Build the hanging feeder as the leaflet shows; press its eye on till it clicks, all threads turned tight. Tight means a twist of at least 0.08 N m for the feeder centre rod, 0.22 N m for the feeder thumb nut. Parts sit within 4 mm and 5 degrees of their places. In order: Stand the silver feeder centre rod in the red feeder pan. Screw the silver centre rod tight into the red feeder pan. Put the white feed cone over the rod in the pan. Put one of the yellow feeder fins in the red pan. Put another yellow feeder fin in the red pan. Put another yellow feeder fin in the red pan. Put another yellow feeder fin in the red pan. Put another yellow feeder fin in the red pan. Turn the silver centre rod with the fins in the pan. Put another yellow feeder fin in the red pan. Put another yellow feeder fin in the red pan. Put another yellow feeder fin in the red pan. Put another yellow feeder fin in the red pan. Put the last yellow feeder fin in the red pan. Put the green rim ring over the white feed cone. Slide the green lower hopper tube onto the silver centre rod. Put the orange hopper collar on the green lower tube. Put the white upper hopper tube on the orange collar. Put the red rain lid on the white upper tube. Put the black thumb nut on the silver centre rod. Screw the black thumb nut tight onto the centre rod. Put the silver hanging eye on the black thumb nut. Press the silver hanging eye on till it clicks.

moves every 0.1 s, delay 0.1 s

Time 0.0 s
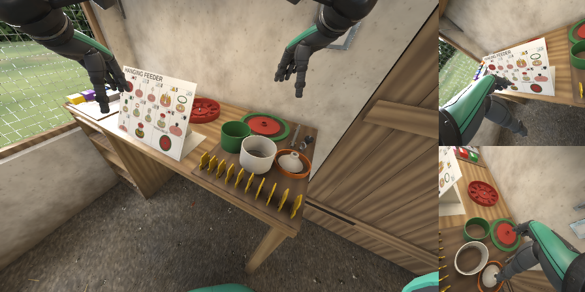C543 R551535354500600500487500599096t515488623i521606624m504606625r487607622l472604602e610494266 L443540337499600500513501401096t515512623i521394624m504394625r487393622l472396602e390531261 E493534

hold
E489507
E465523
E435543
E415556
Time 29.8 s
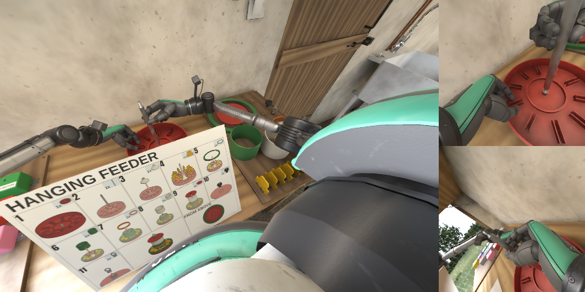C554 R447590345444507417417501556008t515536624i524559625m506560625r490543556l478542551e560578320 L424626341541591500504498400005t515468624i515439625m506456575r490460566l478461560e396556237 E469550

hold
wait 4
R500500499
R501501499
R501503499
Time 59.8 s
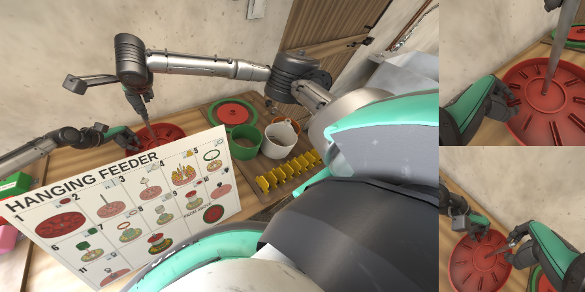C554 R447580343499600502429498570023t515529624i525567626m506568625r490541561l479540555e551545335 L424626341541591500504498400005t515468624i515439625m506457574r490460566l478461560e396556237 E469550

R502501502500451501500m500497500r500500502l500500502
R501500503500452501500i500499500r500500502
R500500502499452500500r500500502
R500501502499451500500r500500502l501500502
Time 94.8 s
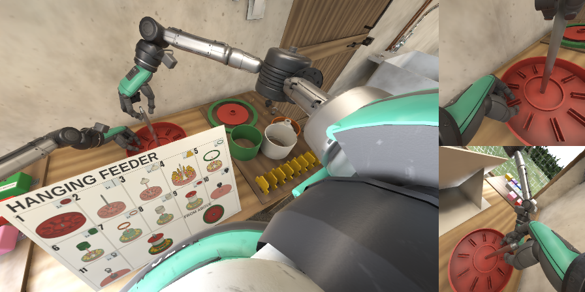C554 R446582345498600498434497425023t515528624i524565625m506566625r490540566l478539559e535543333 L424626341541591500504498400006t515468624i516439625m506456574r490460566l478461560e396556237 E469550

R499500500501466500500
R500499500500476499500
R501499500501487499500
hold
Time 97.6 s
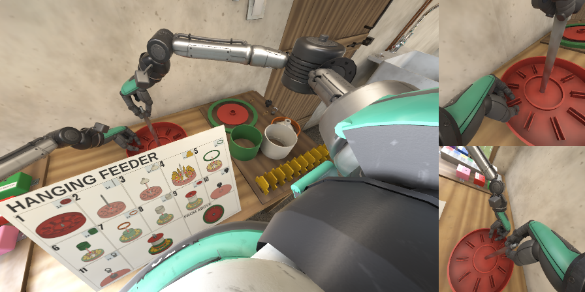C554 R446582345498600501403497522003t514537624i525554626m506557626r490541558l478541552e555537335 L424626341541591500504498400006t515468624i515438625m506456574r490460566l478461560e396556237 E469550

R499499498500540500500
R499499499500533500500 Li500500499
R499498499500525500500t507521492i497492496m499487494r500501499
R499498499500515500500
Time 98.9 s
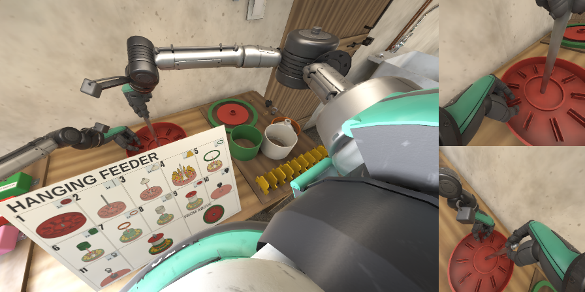C554 R446582345498600503428497569003t511537624i523553625m507558626r490543556l478542551e550535335 L424626341541591500504498400006t515468624i515438625m506456574r490460566l478461560e397556237 E469550

Rt512521492i498491496
hold
R500498499500503500500 Li500501500
R500498499500509500500t502519492e493495500
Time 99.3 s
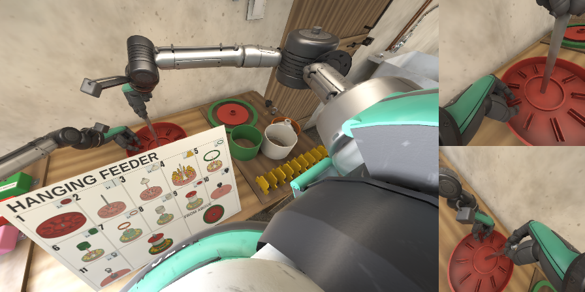C554 R446582345498600503429496570000t524543623i523551624m507556625r490543556l478542551e550535335 L424626341541591500504498400006t515468624i515439626m506456574r490460566l478461560e397556237 E469550

R500498499500513500500t493513494i498494497m499491495
R500498499500515500500t494515494i498492497m499490495
R501498499500512500500 Lm501500501
R501498499500506500500t494513495i498492497m499490495
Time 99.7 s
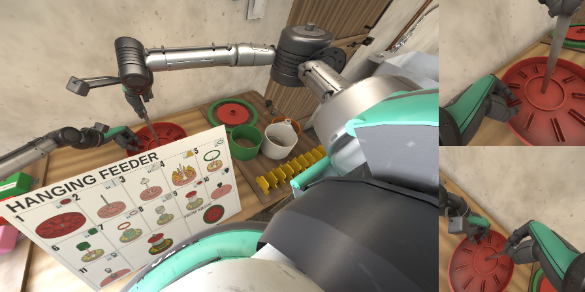C554 R445582345498600503444496583000t523543623i524553625m507556626r490543556l478542551e546534335 L424626341541591500504498400005t515468624i515439626m506456574r490460566l478461560e397556237 E469550

Rt495514494i498491496 Li500499500
Rt495516493m499489494
Ri498490496
hold
R501499499500503499500m499489495 Lm499500500
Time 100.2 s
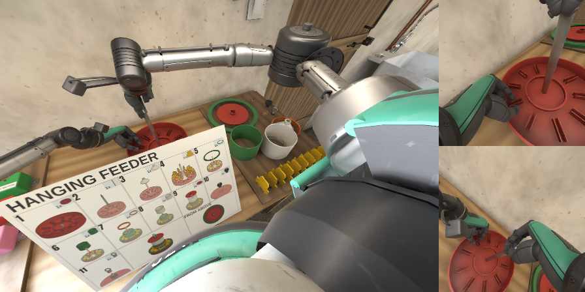C554 R445582345498600503445496584000t522543623i524552625m507556625r490543556l478542551e545534335 L424626341541591500504499400006t515468624i516438626m507456575r490460566l478461560e396556237 E469550

R501499499500509499500
R501499499500513500500
R501499499500515500500
R500499499500512500500
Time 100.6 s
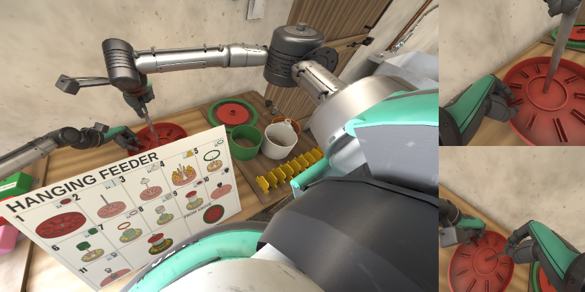C554 R446581345499600503461496592000t522543623i524553625m506554625r490543556l478542551e541534335 L424626341541591500504498400006t515468624i516438626m506456575r490460566l478461560e397556237 E469550

R500499499500506500500t496516493
hold
hold
Lm501500500
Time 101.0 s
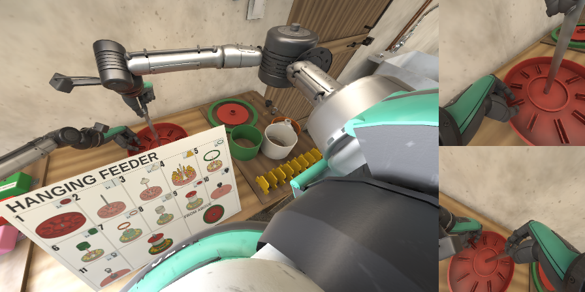C554 R445581345499600504466496594000t521544623i524553625m506553625r490543556l478542551e539534334 L424626341541591500504498400006t515468624i516438626m506456575r490460566l478461560e396556237 E469550

hold
hold
hold
R501500499
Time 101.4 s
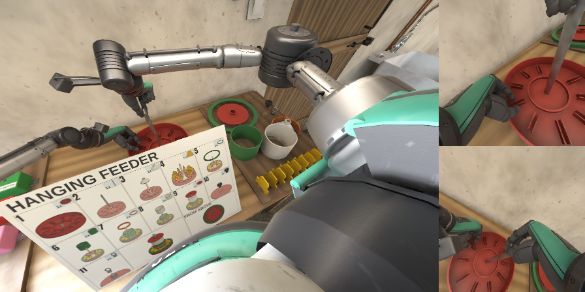C554 R445581345499600504466496594000t520544622i524553625m506551624r490543556l478542551e539534334 L424626341541591500504498400006t515468624i516438626m507456575r490460566l478461560e396556237 E469550

hold
Lm499500499
R501500499499502500500e499496500 Lt500499500m499500500
R501500498499508500500
R501499498500513500500
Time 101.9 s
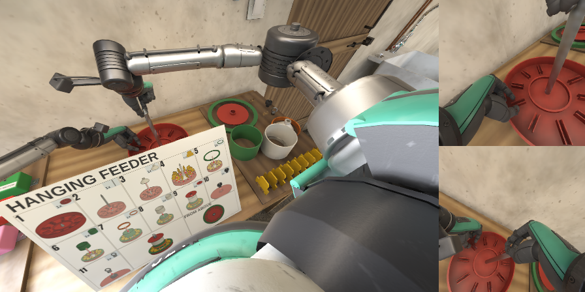C554 R446581345499600503469497595000t520544622i524553625m506550623r490543556l478542551e538533334 L424626341541591500504498400006t515468624i516438626m506456574r490460566l478461560e396556237 E469550

R501499497500515500500
R501500497500513500500
Lt500498500
hold
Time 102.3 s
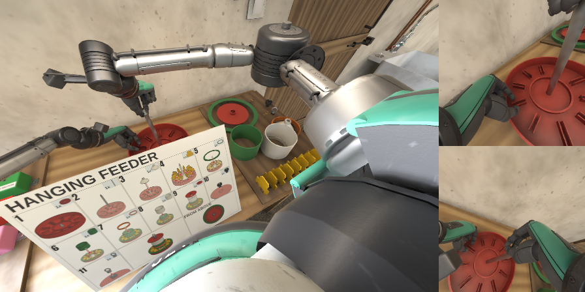C554 R446581344499600503487497599000t519545622i524553625m506550623r490543556l478542551e534534333 L424626341541591500504498400007t515469625i516438626m506456575r490460566l478461560e396555237 E469550

hold
Lt500497499
R500499499500503500500
R501499498500508500500
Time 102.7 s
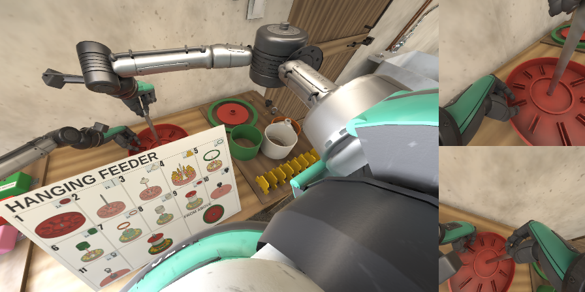C554 R446581344499600503488496599000t519545622i524553625m506550623r490543556l478542551e533534333 L424626341541591500504498400006t515469625i516438626m506456575r490460566l478461560e396555237 E469550

R501500498500513500500
R501500497500515499500 Lt499497499
R501500497500513499500
hold
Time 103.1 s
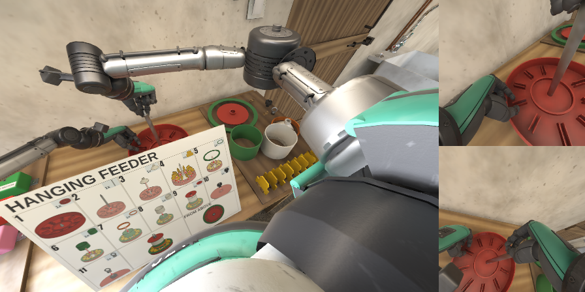C554 R447581344500600504507496600000t518545622i524553625m506550623r490543556l478542551e528535332 L424626341541591500504498400006t515468624i516438626m506456575r490460566l478461560e396555237 E469550

hold
Li499500500
hold
Rt499512495i497490496m500496498l500500501
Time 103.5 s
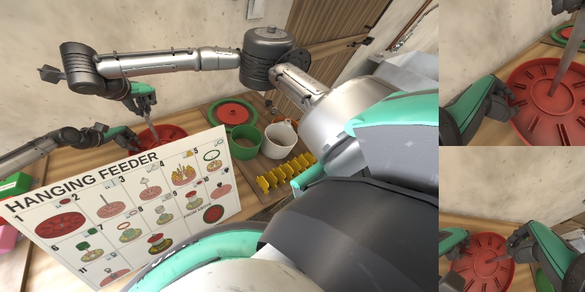C554 R447581344501600504510496599000t518545622i524553625m506550623r490543556l478542551e528535331 L424626341541591500504498400006t515468624i515438626m506456575r490460566l478461560e396555237 E469550

Rt498503498i499497498m500502499r500499502 Lt500497499
R500500498499499500500t497490502i500507500m500511502r500499505l501498505
R500500498500498500500t497483502i501512500m500515502r500498505l501498508
R501500499500494500500i501510500m500513502l501498506 Li500501500
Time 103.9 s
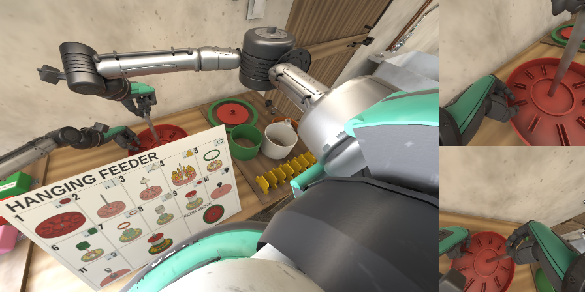C554 R446581343501600504509496600006t517538623i524559625m506560625r490542560l479540555e528535332 L424626341541591500504498400005t515467624i515438626m506456575r490460566l478461560e396555237 E469550

R503500499500486500500t498487501i500506500m500506500r500500502l500499504e517495505
R504499498500475500500t499495500m500501500r500500502
R505499496500464500500t499499500r500500502
R506499495500455501500t500501500r500500502 Li500499500
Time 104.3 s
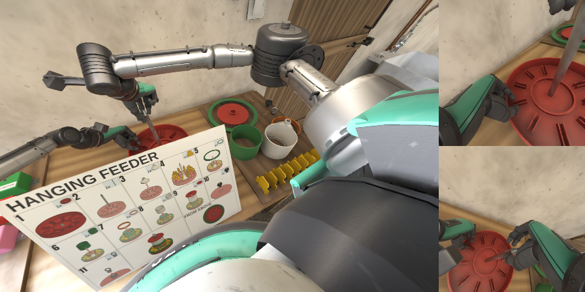C554 R448581342500600503473497596023t515527624i524565625m506565625r490541563l478539559e539534334 L424626341541591500504498400004t515466624i515439626m506456575r490460566l478461560e397556237 E469550

R506499496500450501500r500500502e549500504
R505499498500448500500e544500501 Lt500499501
R503499500500450500500r500499501e533502499 Lt500500501
R501500501499452501500r500499501e521500499
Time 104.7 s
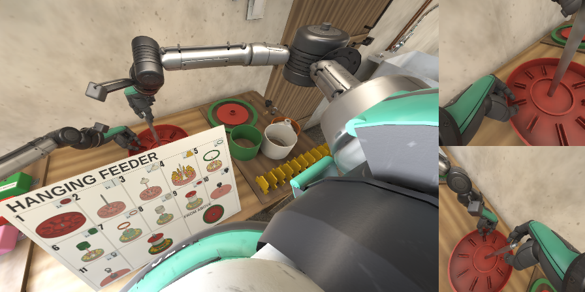C554 R450582341499600502414498551022t515528624i524565625m506565625r490541565l478539559e556534335 L424626341541591500504498400004t515466624i516439626m506456575r490460566l478461560e396556237 E469550

R500499503499455501500 Lt500501500
R500500503500458501500 Lt500501500
R500499502500464501500
R500500501500471501500
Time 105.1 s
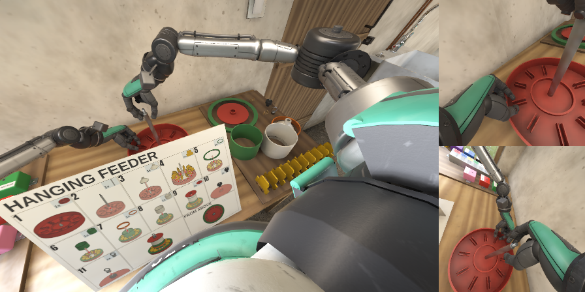C554 R450581341498600500400498491022t515528624i524565625m506565625r490540566l478539559e558536335 L424625341541591500504498400005t515467625i516439626m506456575r490460566l478461560e396555237 E469550

R500500501500482501500
R500500500500493500500
hold
R500499500
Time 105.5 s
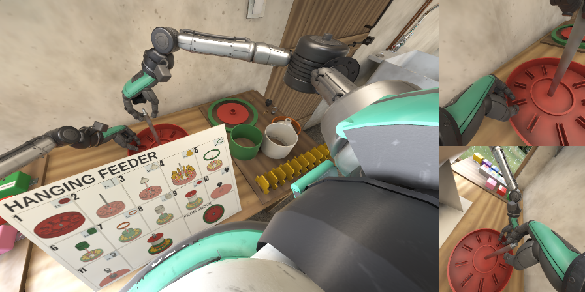C554 R450581341497600500403497475022t515528624i524565625m506565625r490540566l478539559e556538335 L424625341541591500504498400005t515467625i516439626m506456575r490460566l478461560e396555237 E469550

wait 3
R501501501
hold
R500501500
hold
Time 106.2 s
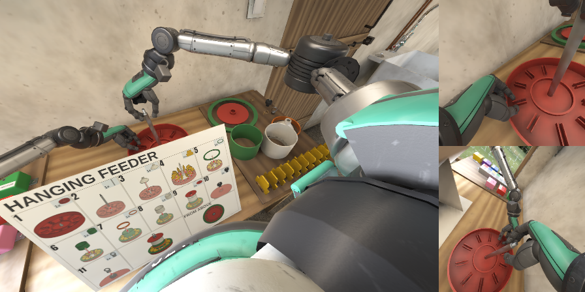C554 R450581342497600500403497475022t515528624i524565625m506565625r490540566l478539559e556538335 L424625341541591500504498400005t515467625i516439626m506456575r490460566l478461560e396555237 E469550

hold
R500499500500501500500t500504500i500496500m500496500
Ri500495500
R501500500500501500500t500504500i500495500m500495500
R501500500500502500500t500504500i500495500m500495500
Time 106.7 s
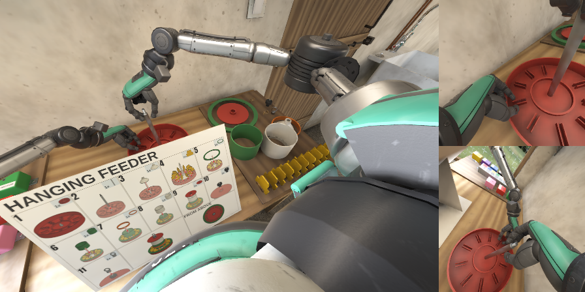C554 R450581342497600500403497476015t515531624i524562625m506562625r490540566l478539559e556538335 L424625341541591500504498400005t515467625i516439626m506456575r490460566l478461560e396555237 E469550

Ri499500500m500495500
R500500500500502500500t500504500i499500500m501500500
Rt500504500m500501499
R501500499500504500500m500501500
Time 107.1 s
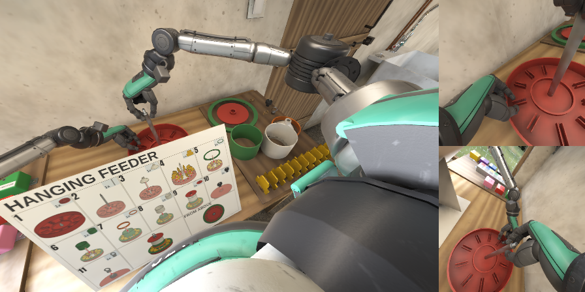C554 R450581342497600500402497479010t515535624i523561626m507559625r490540566l478539559e556538335 L424625341541591500504498400005t515467625i516439626m506456575r490460566l478461560e396555237 E469550

R500500499500516500500t500504500e508491499
R500500499500530500500t500501500i500498499
R500498498500536500500t501507497i499494498m500496498r500500499l501500499
R499499498500534500500t502515494i499490497m499492496r500500497l501500497
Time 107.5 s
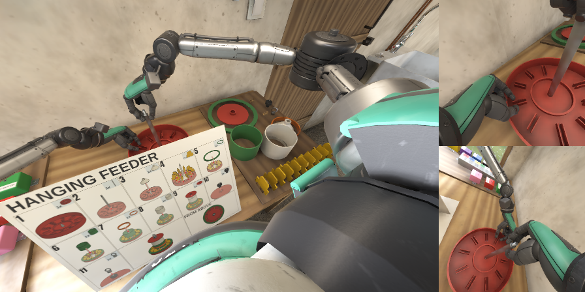C554 R450583342498600501401497510008t515537625i524561626m506560626r490540566l478539559e559534335 L424626342541591500504498400005t515467625i516439626m506456575r490460566l478461560e397556237 E469550

R499499499500522501500t503520492i498488496m499490495
Rr500500497l501500497
Rm500493497r500500497l501501497
Rt504516494i498492497m500495498
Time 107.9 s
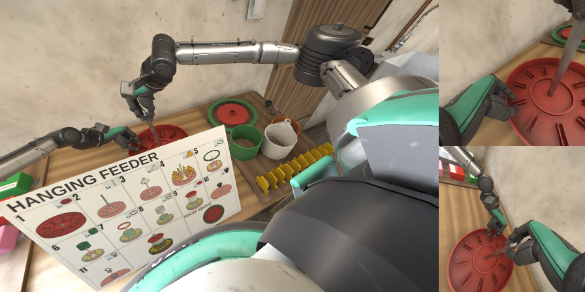C554 R450583342497600502407497536004t514539624i524559625m506557624r490540562l479539556e559533335 L424626341541591500504498400005t515467625i516439626m506456575r490460566l478461560e396556237 E469550

Rt503513496i499493498m500496499r500500497l500500498
R499499500l500500498
Rt502507498i499496499m500498499r500500499l500500499
R499499500500501499500t500501500i499500500m500500499r500500501l500500501
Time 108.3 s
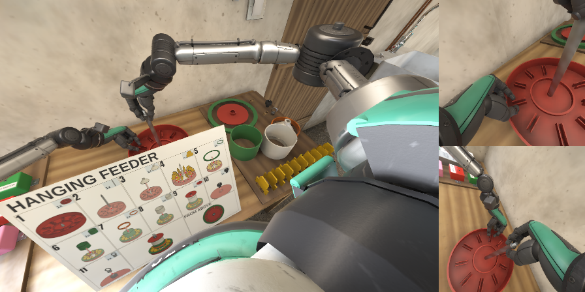C554 R450582342497600502407497535005t514538624i524559625m506557625r490540559l479540553e559533335 L424626342541591500504498400005t515467625i516439626m506456575r490460566l478461560e396556237 E469550

R499499500500502499500t500499500i500501500m500501500
Ri500502500m500502500
R500496499500499500500t500499499i500502500m500503500r500500501
R500490500500495500500t500499499i500503500m500503500
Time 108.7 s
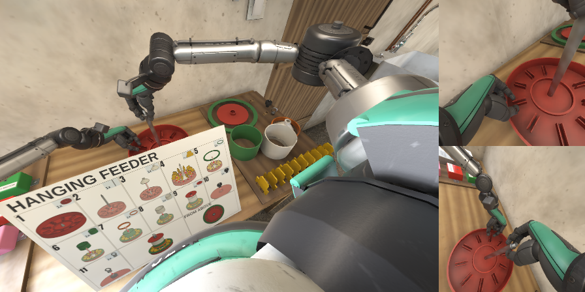C554 R449582342498600502407497537009t514535625i524561626m506559625r490540560l479539554e558533335 L424626341541591500504498400005t515467625i516439626m506456575r490460566l478461560e397556237 E469550

R501485500500492500500t501490499i500508499m500508500r500500502l501500502
R501482500500491500500t501486500i500509500m500509501l500500504
R500482500500491500500t501490500i500506500r500500502
R500484500500492500500m500504500r500500502e500493500
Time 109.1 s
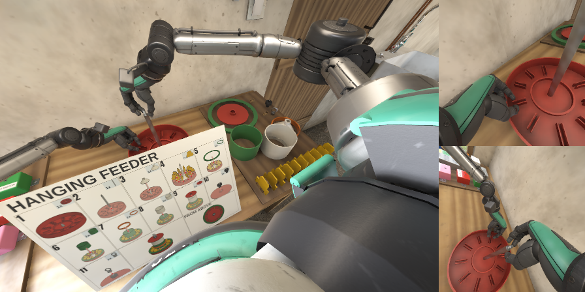C554 R450575342498600501403497526028t514525624i524569625m506568625r491540562l479539557e559531335 L424626341541591500504498400005t515467625i516439626m506456575r490460566l478461560e397556237 E469550

R500489500499494500500m500502500r500500502l500500502
Rt500500501r500500502
R500498500500499501500
Rr499500502
